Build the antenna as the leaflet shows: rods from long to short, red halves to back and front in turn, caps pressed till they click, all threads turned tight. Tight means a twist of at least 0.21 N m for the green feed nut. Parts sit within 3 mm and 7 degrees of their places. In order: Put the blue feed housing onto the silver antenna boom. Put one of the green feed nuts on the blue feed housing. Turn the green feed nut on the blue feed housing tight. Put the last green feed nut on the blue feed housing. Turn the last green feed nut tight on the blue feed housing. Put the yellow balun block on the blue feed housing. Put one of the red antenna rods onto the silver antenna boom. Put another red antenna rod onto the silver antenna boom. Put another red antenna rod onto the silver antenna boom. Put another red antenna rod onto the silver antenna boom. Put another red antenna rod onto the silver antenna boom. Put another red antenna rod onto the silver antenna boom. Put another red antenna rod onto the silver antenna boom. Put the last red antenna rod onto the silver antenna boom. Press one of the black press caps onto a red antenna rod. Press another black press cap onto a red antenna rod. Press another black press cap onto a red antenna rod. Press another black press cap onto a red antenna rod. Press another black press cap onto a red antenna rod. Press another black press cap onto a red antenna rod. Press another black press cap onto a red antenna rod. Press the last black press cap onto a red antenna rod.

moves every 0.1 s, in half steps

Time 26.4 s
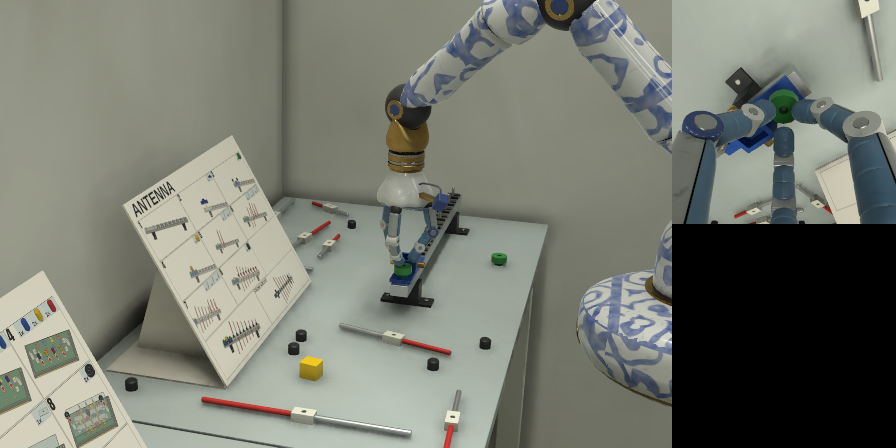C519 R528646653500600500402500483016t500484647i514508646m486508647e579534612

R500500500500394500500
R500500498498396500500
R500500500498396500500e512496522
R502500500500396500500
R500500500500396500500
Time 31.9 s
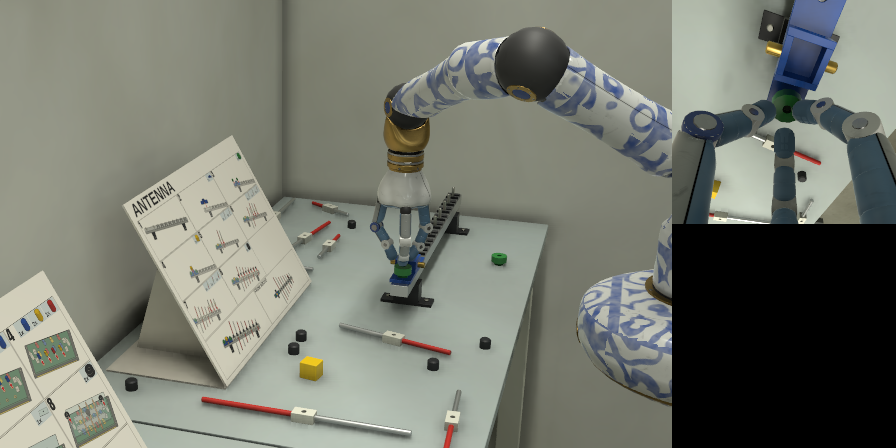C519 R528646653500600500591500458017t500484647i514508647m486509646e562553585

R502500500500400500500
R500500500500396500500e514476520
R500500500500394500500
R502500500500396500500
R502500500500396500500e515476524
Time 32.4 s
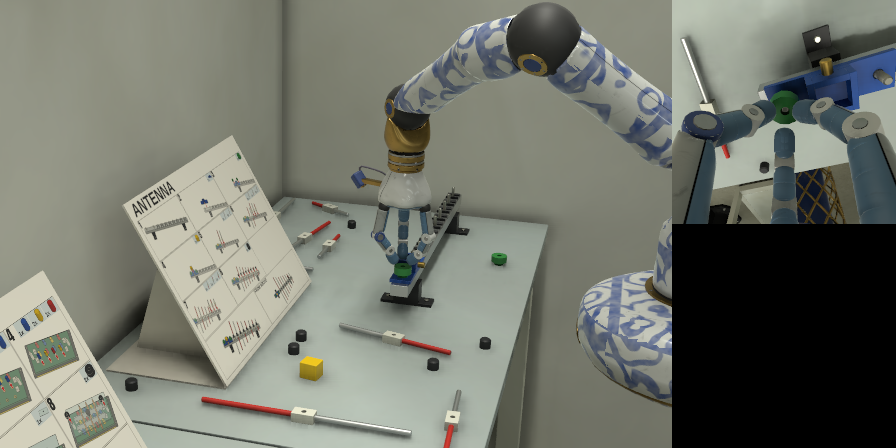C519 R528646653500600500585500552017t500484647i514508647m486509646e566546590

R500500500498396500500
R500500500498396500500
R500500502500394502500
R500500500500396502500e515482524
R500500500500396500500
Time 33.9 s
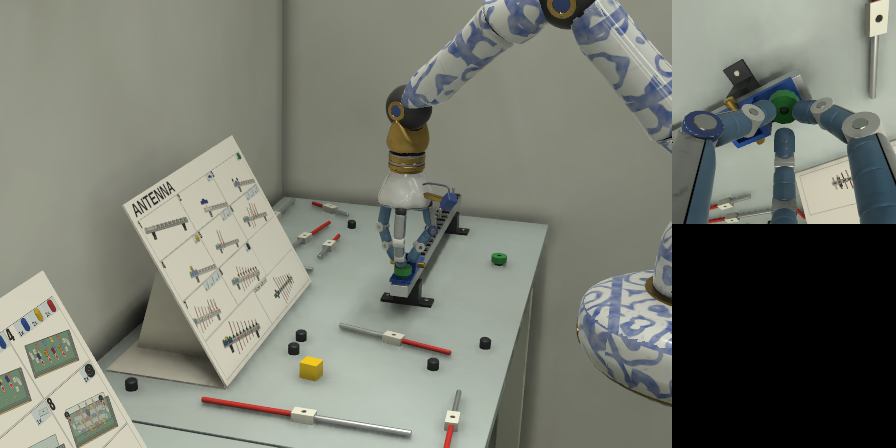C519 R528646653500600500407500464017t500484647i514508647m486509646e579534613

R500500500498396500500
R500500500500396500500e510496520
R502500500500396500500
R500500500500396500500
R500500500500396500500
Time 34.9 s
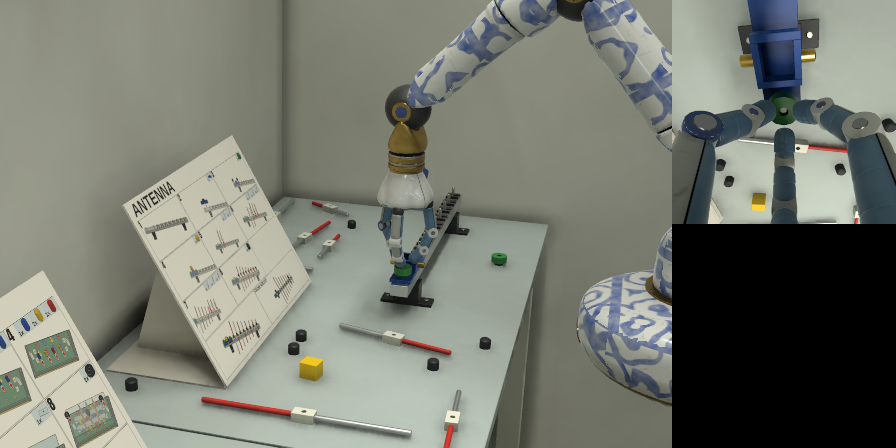C519 R528646653500600500569500428017t500484647i514508647m486509646e586533626

R500514500498438500500e507508528
R500524502500486500500e498512520
R500518500500542500500
R502512498500584500500t500498501m500498501
R500512500500602500500
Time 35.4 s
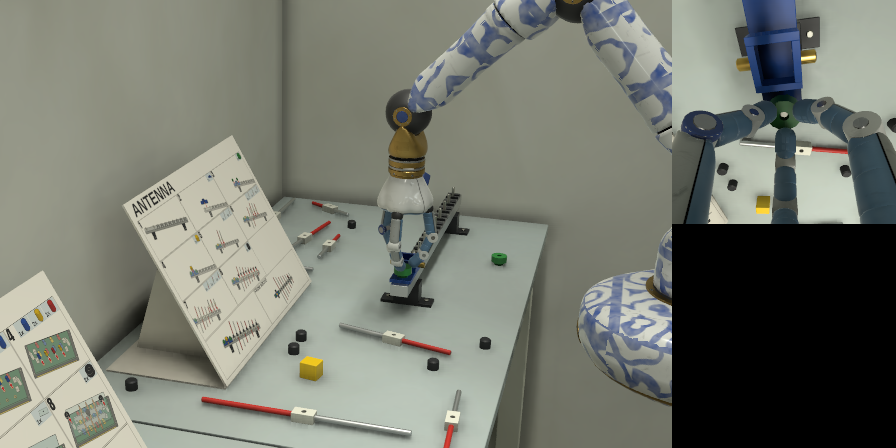C519 R528648653499600500559500420017t500485646i515508647m486509646e586534628

R500512500500608500500m499498501
R500512500500608498500t500498501
R500512500500608498500
R500512500500608498500m498498501
R500512500500608498500t500498501
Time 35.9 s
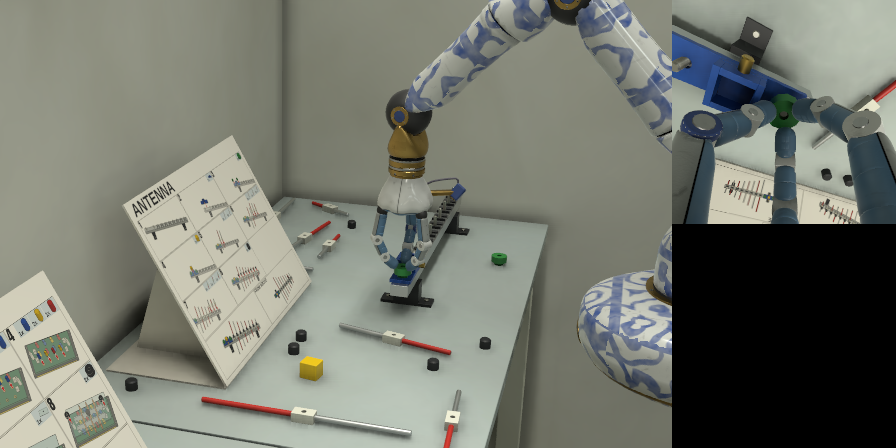C519 R528648653499600500457500410017t500484646i515508647m487509646e583534622

R500512500500608498500m498498501e477508466
R500512500500608500500i498501500m497497501
R500512500500608498500
R500510500500606498500
R500510500500608498500
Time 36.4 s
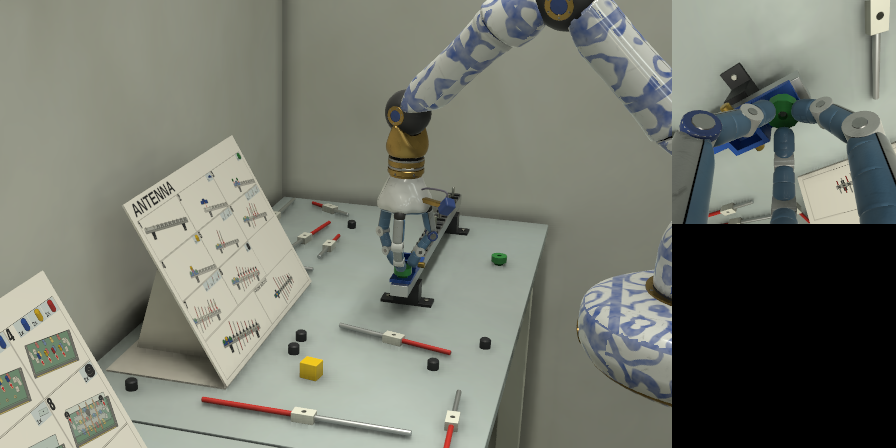C519 R528648653500600500401500486017t500483646i514508647m486508646e579535614

R500510500500608500500i499502500
R500510500500608500500i499502500
R500510500500608500500
R500510500500608500500e477516466
R500510500500608500500
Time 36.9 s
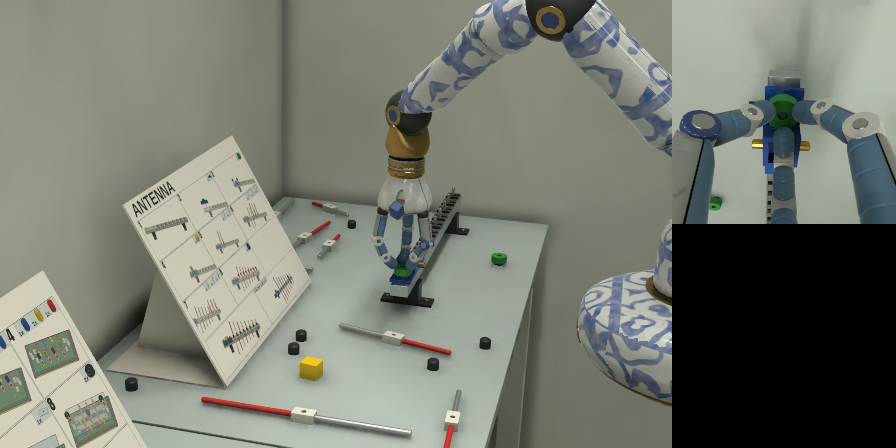C519 R528648653500600500427500568017t500483646i514509647m486508646e574537606

R500510500500608500500
R500510498500606500500t500499501
R500508498500608500500m497499502
R500508498500608500500
R498508498500608500500e479526466
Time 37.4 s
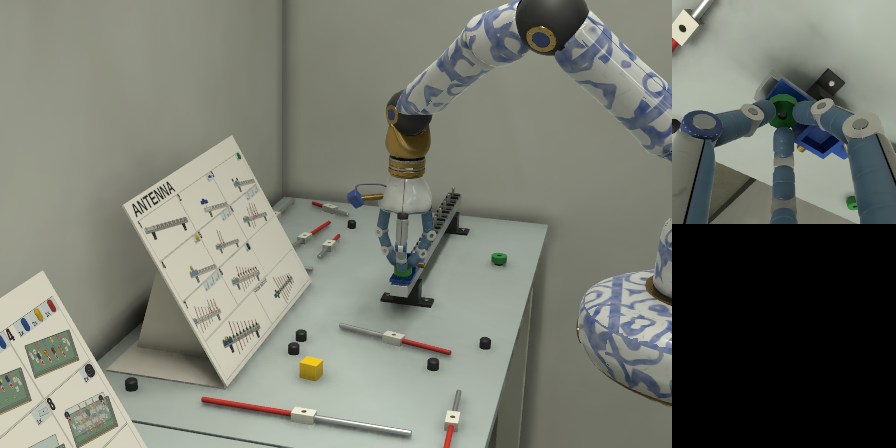C519 R529648653500600500527500596017t500483647i513509647m486508647e570541599

R498508498500608500500t500498501i501500500
R498508498500606500500i501499500
R496508498500606500500
R496508498500608500500
R496508498502608500500
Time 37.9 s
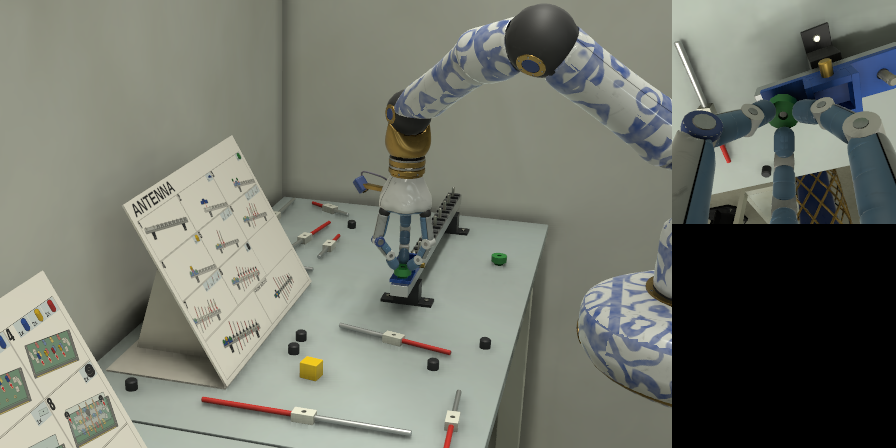C519 R529649653500600499591500540017t500484647i514508647m486508647e566547592

R496508498502608500500e481532468
R496508498500606500500e481534470
R494508500500606502500m496499501e481536472
R494504500502602502500e481538470
R496494498502564500500
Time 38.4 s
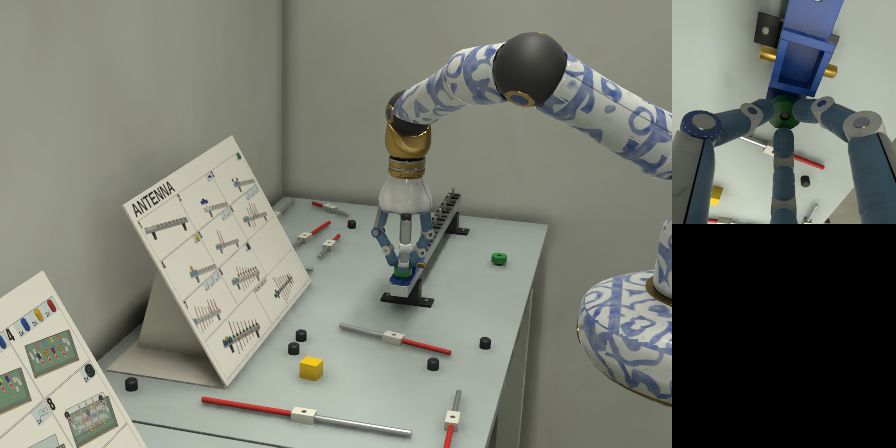C519 R529649653500600500582500443020t500482647i515508647m484508647e561555585

R496482498500524500500t500500501i499500500
R498482500t500501500m501500500
R500492500t500502499m502501499
Rm503501499
hold
R500498500500494500500
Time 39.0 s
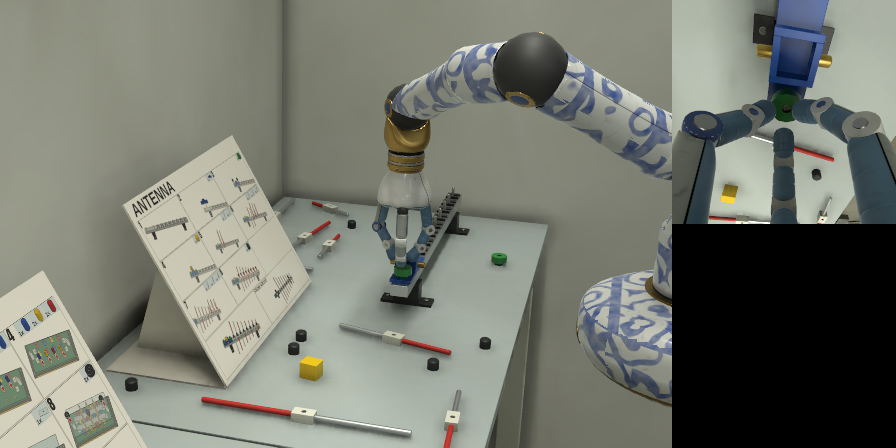C519 R528646653500600500579500439017t500484647i514508647m485508647e562555584

R500500500500456500500
R500500500500418500500
R500500502500400500500e512476518
R500500500500396500500
R500500500500396500500
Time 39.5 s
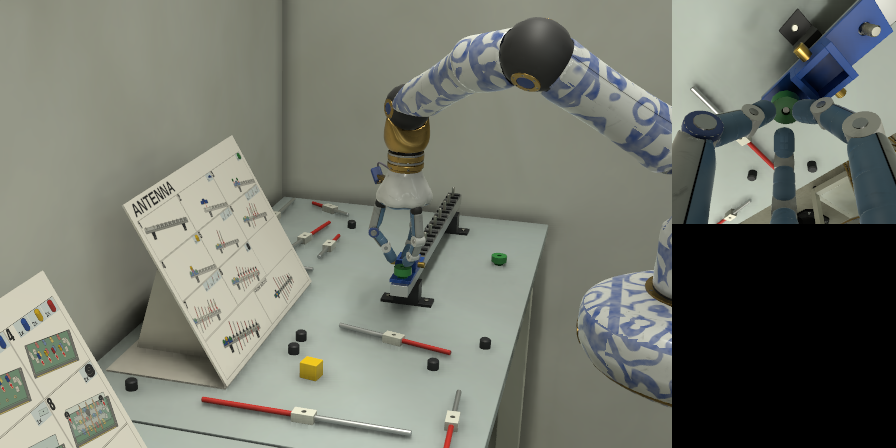C519 R528646653500600500600500505017t500484647i514508647m486509647e564550588

R502500500500396500500
R502500500500396500500e514476522
R500500500500396500500
R500500500500396500500
R502500500498396500500
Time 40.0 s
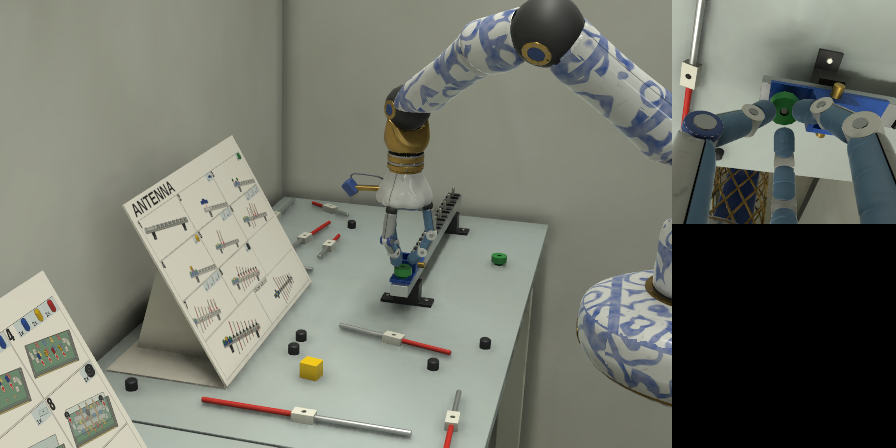C519 R528647653500600501551499586017t500484647i514508647m486509647e569543594

R502500500498398500500e515482524
R500500500500398500500
R500500500500396500500
R500498502498396500500
R500498500498396500500
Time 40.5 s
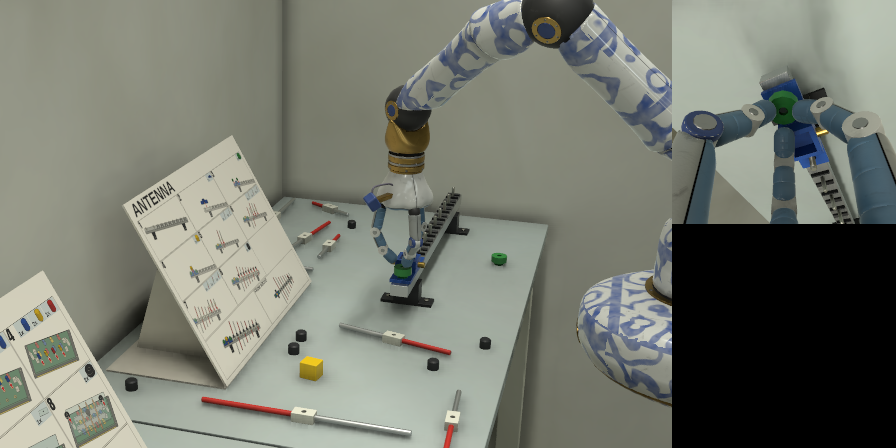C519 R528646653500600500457500590017t500484647i514508647m486509647e573538602

R500500500500396500500
R502500500500396500500e513490524
R500500500498396500500
R500500500498396500500
R500500500500396500500
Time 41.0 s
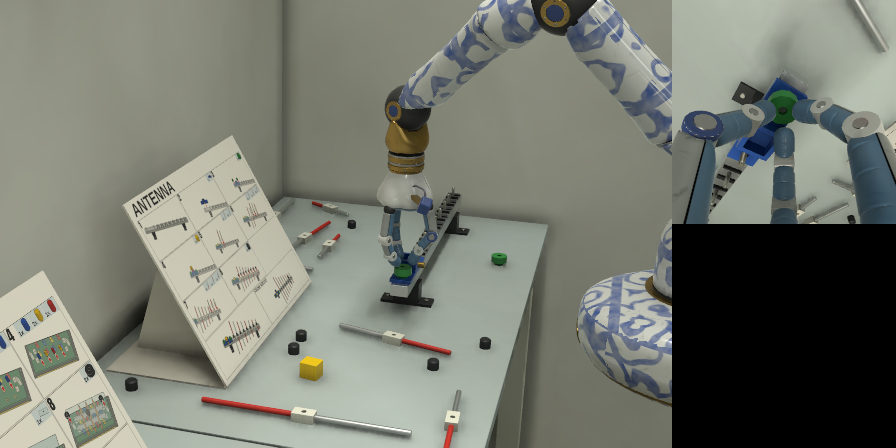C519 R528646653500600500401500515017t500484647i514508647m486509647e577535609

R502500500500396500500
R500500500498398500500
R500500500498398500500e512496522
R500500500500396500500
R502500500500396500500
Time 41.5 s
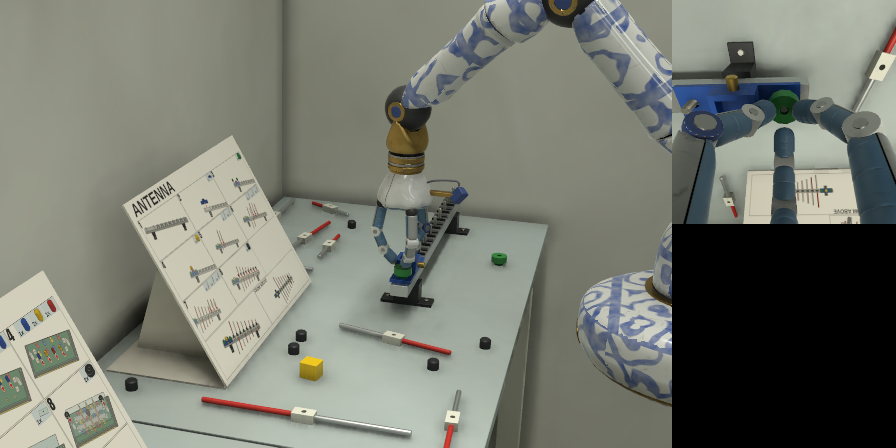C519 R528647653500600500426500433017t500484647i514508647m486509647e581534616

R502498502500396500500
R500500500498396500500
R500500500498396500500
R500500500500398500500
R500502500500404500500
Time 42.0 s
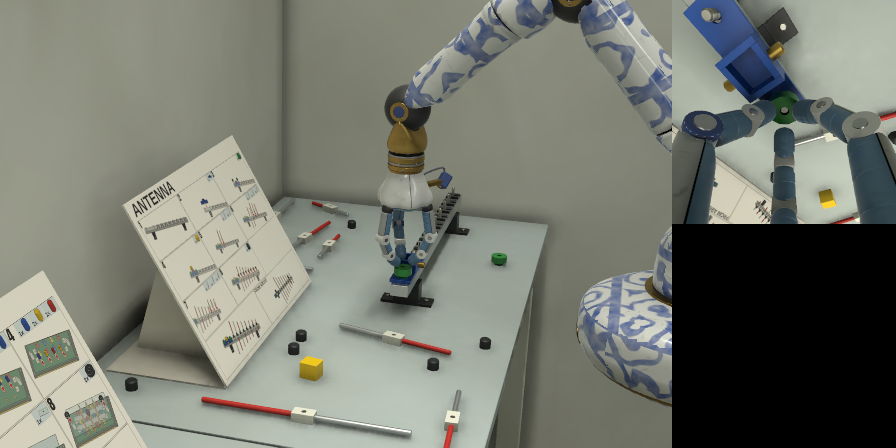C519 R528646653500600500524500403017t500484647i514508647m486509647e585533623

R500514500500440500500
R500526500500486500500e488510504
R500520500500544500500e484508488
R502514500500588500500e484506478
R500514500500608500500e481506472
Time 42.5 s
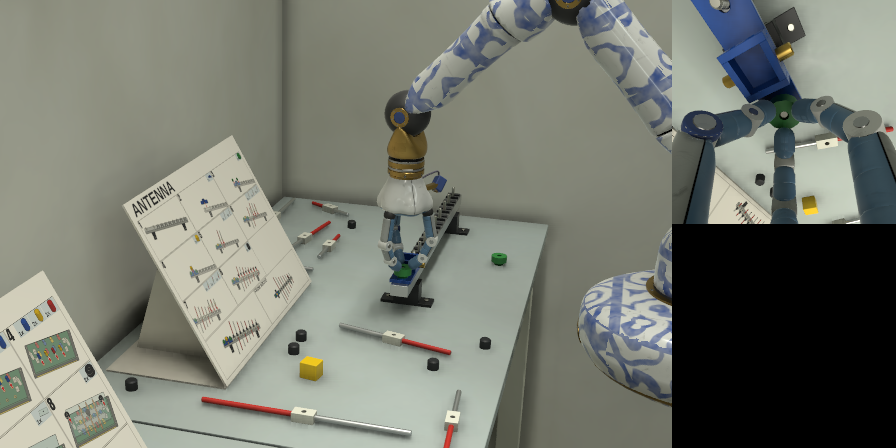C519 R528648653500600500519500402017t500484647i515507646m486508646e583534623

R500514500500612500500i499502501
R500514500500614500500m499500501
R500512500500614498500
R500512500502614498500
R500512500502614498500i498503501
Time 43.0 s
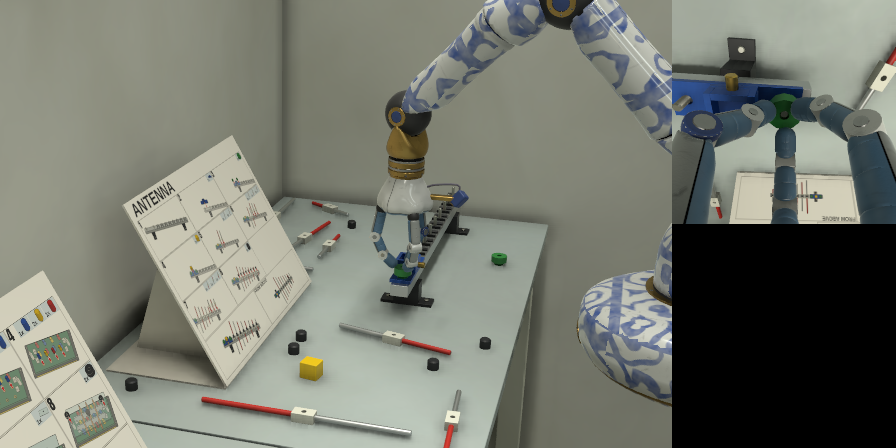C519 R528649653500600500425500434017t500484646i516506646m487509646e579535616

R500512500500614500500t500499500i497505501m498498501e477512468
R500512500500612500500i497505501e477514466
R498512500500612500500m497496502
R500512502500614500500t500499501i497507502m497495501
R500512500500614498500i497506501m496495501
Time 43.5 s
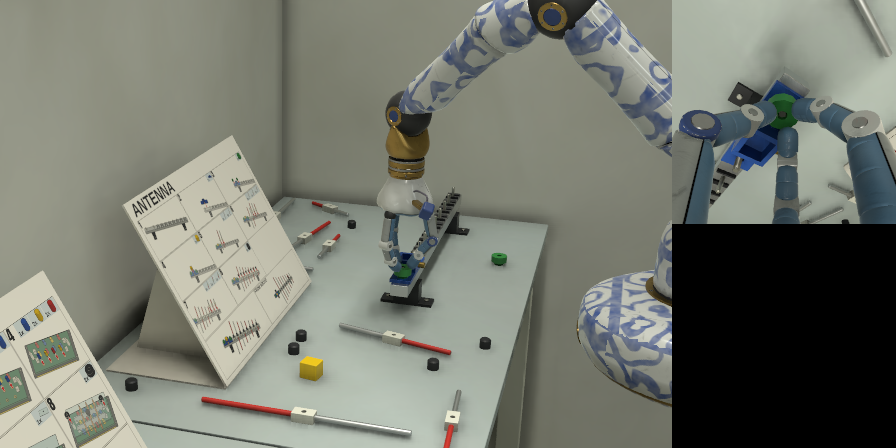C519 R528649653499600500405499531017t500485645i516507647m486510647e575537608

R500512500500614498500m497495501
R500512500500614498500t500497502m498494500
R500512498502614500500e477522462
R498512496502614500500m495494501e475524463
R496508498500606500500t500496502i498500499e479522468
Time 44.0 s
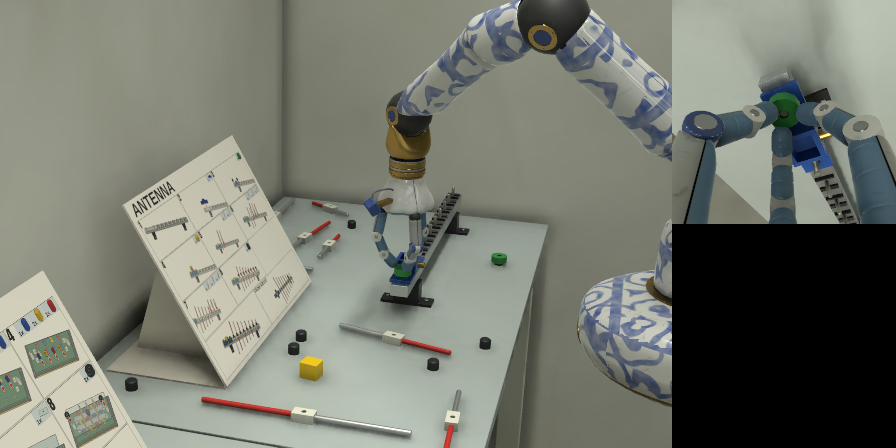C519 R529649653500600500478500598017t500486646i513513648m485507647e570541599

R496496498500568500500i498499499m498497500
R496486500t500495502i498498498m500499499
R500486500i500497499
Rt500501499i502497499m502503499
Rt500502499i502498500m503504500
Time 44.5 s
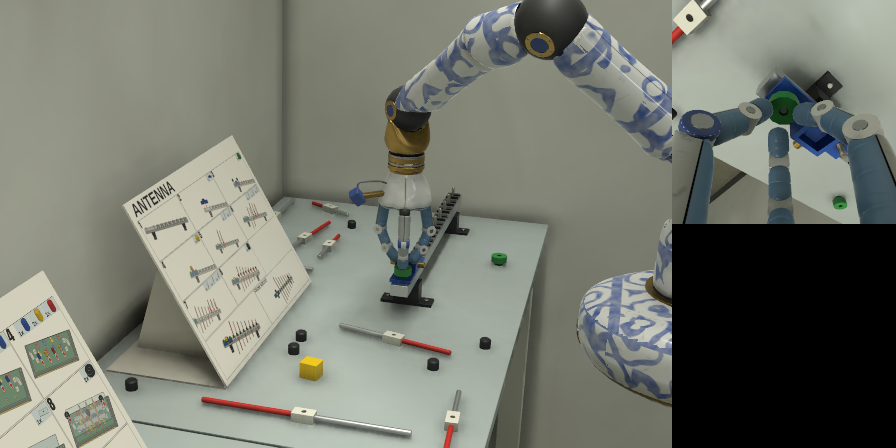C519 R528647653500600500508500600019t500481647i513510646m483505647e570542596

Rt500500499i503500500m500505500
Rt500493500i508503501m494506500
R498498500t500492500i509504500m492505500
hold
Rt500497500i503502500m497502500
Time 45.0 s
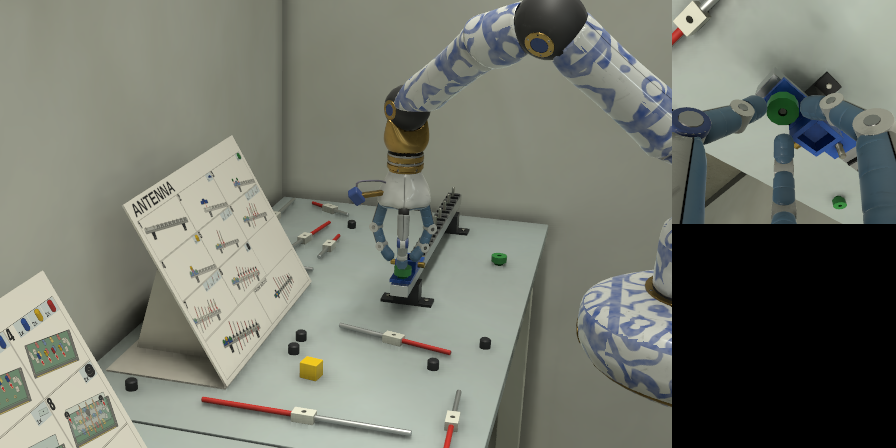C519 R528647653500600500508500600033t500475647i521512646m479512647e570542596

hold
hold
R500508500
R502518500
R502522500
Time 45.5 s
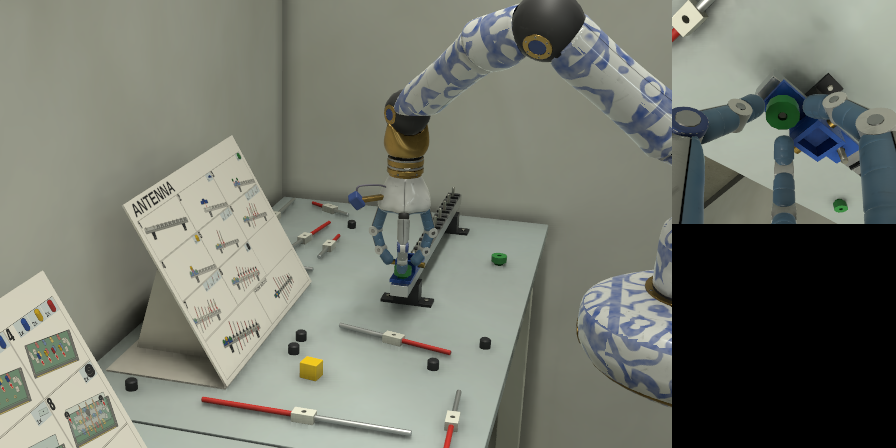C519 R528649653500600500508500600036t500474647i522513647m478513647e569542597

R500518500
R500510500
hold
hold
Rt500503500i498499500m502501500
Rt500505500i496497500m504499500
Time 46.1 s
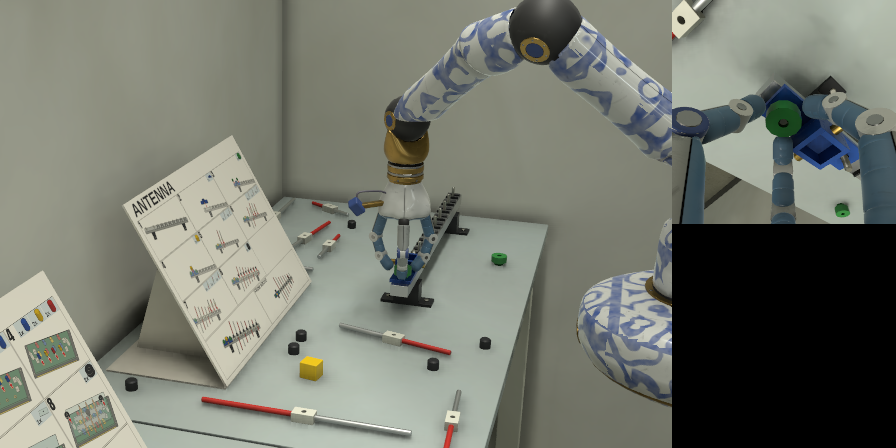C519 R528651653500600500508500600034t500475647i522513647m478512646e568544597

Rt500505500i496497500
Rt500505500i496497500m504499500
Rt500501500i495498500m505499500
Ri495498500m501501500
Rt500505498i495497498m505498498
Rt500518492i481489489m520490489
Rt500524487i474485481m528485482
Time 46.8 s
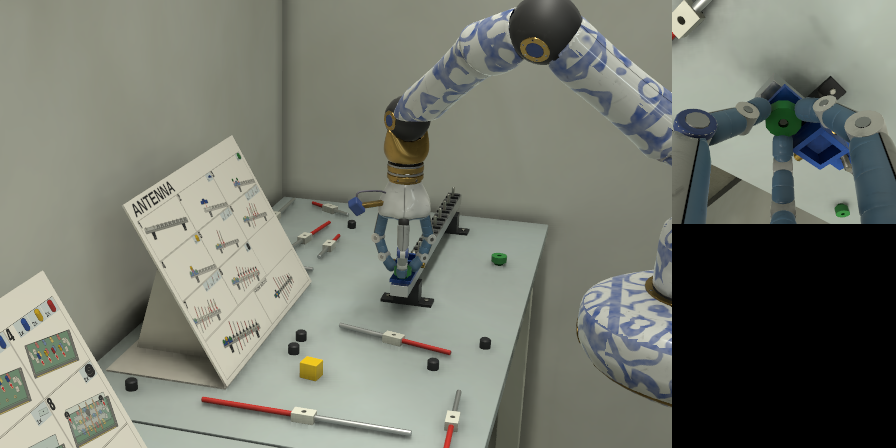C519 R528651653500600500508500600024t500480647i516509647m481510646e568544597

R500500502t500522488
R500500502t500524486i472484479m530484479
Rt500526485i470483477m533482476
R500498502500502500500t500529482i467481473m536481472
R500498502500514500500
R500498502500528500500
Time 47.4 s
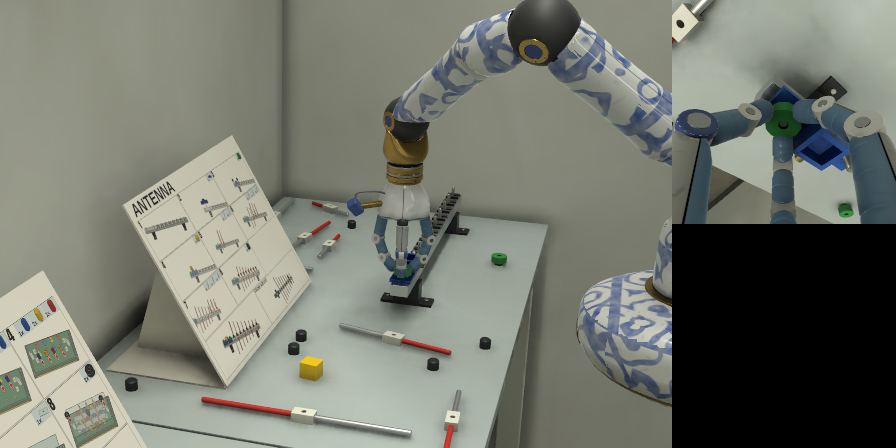C519 R528651653501600500512500599021t500482646i515508646m482510646e568544597

R500498502502536502500t500528483
R500498502502538502500
R500498502500538500500i465485473m533478473
R498498502500536500500i463487473m531476474
R498498502500524500500
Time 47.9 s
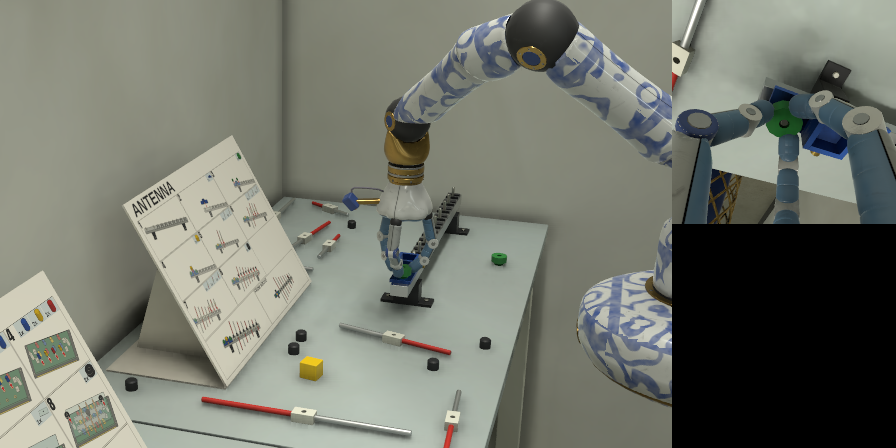C519 R528651653500600500542500591021t500482646i518503645m486513645e567546595

Ri462490473m529473474
hold
Ri461491472m528471473
hold
Ri461492473m528470473
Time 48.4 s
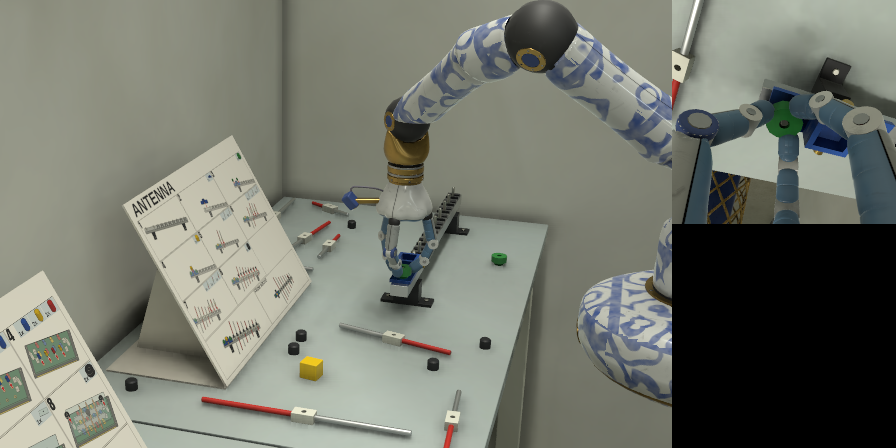C519 R528651653500600500548500588021t500483645i517504645m485513645e566546595

R498498502500504500500
R498498502500506500500i461493473m528470473
R500498502502508500500
hold
R500498500500506502500t501527483i461494473m528470472
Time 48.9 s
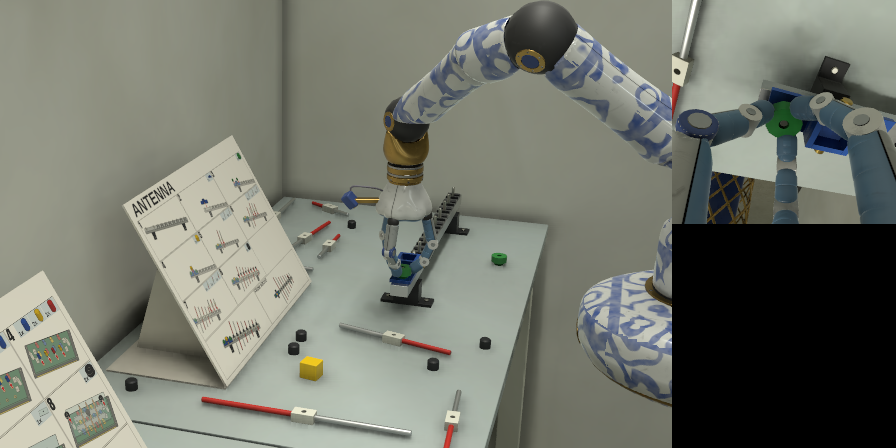C519 R528651653501600500550499586021t500483645i517505645m484512646e566546594

R500498500500508502500
R500498500500506500500
R500498500500506500500
R500498500500506500500
R500498500500506500500t501527484i461494473m528469472
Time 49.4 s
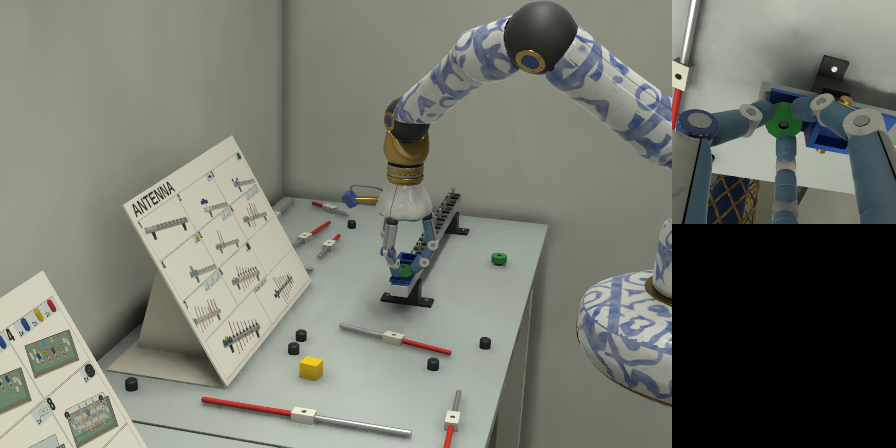C519 R528651653500600500554500584021t500483645i516506645m483512646e566546594

R500498500500506500500
hold
Rt501527484i461495473m529469471
hold
hold
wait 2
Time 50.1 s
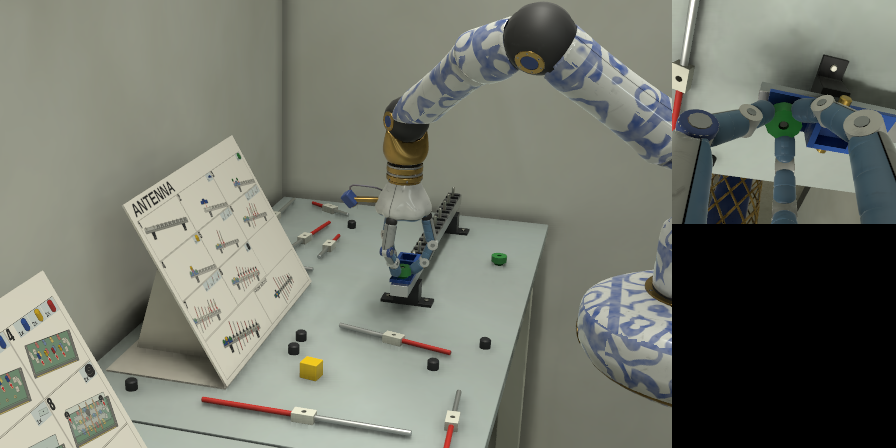C519 R528651653500600500556500583021t500483645i515507645m482511646e566546594

R502496500
Rt501526484i461496474m529468471
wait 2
Rt501515493i476494487m521482486
Rt500501499i497500499m502498499
Rt500499500i500501500m499500500
Rt500499500i501502500m498500500
Rt500499500m498500500
R502498500500502500500t500498499i501502499
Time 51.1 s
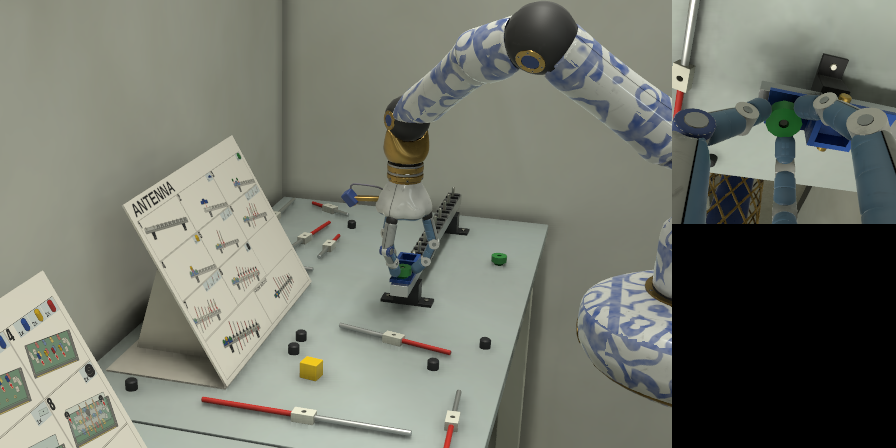C519 R528651653500600500556500583027t500480646i518507646m480513647e566546594

Rt500497499i502503499m497501499
R500500500m498501500
R500500500i502503500m499500500
hold
R500500500500488500500i501503501
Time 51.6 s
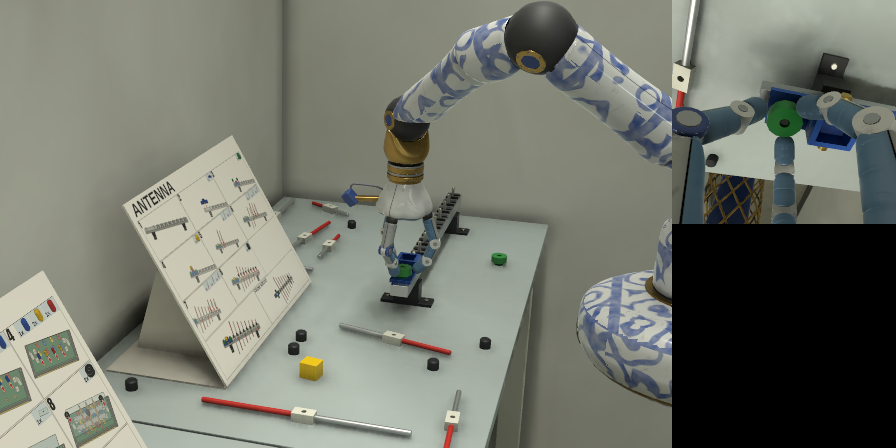C519 R528651653500600500556500583031t500477645i520509645m478513646e566546593

R500500500500460500500i501503501e504496506
R502500500500438500500
R502500500500432500500t500499501i502501501
R500498502498444500500t500498501
R500498502498470500500i501501500m499500500
